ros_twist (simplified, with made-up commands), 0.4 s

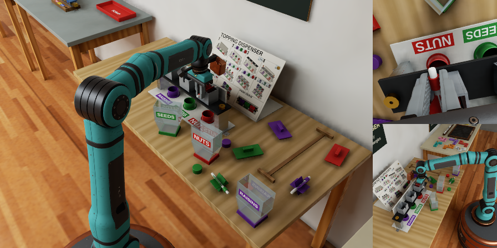R 648 285 169, 1 0 -100, -7 100 -1, 15. Base. Camera -52 -683 1000, 41 65 -64, 82 -56 -4

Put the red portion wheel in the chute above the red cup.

twist: {linear: {x: 0.000, y: 0.001, z: -0.004}, angular: {x: 0.00, y: 0.00, z: 0.00}}
gripper: {position: 0.000}
cmd_vel: {linear: {x: 0.000, y: 0.000}, angular: {z: 0.000}}
